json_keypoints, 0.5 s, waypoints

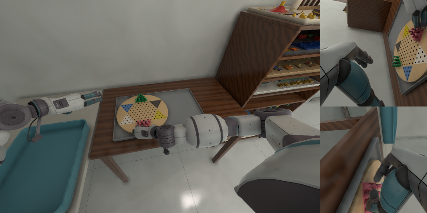R 605 -129 51, 72 -28 -64, 36 93 0, 10, tips 24 37 133, 26 79 136, 9 55 88. L 730 112 266, 72 -24 -66, 12 97 -22, 119, tips 21 14 152, 30 -130 154, 6 -130 154. Base. Camera 187 -35 684, 62 -30 -72, -44 -90 0
{"right": {"points": [519.0, -96.2, 127.4, 599.8, -143.5, 50.9, 610.5, -115.5, 50.7], "thumb": [24.4, 36.5, 133.3], "index": [26.0, 79.1, 135.9], "middle": [8.7, 54.8, 88.3]}, "left": {"points": [644.3, 140.8, 344.9, 738.7, 179.8, 251.1, 721.8, 45.1, 281.2], "thumb": [21.4, 13.6, 151.9], "index": [29.9, -129.7, 153.6], "middle": [5.8, -130.2, 154.5]}, "base": [0.0, 0.0, 0.000]}

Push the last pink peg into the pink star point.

{"right": {"points": [514.6, -94.5, 133.9, 595.6, -141.4, 57.4, 606.0, -114.2, 57.2], "thumb": [24.3, 36.9, 133.2], "index": [26.0, 78.7, 134.9], "middle": [8.7, 54.0, 92.9]}, "left": {"thumb": [21.4, 13.5, 151.9], "index": [29.9, -129.6, 153.6], "middle": [5.8, -130.1, 154.5]}, "base": [0.0, -0.1, 0.000]}
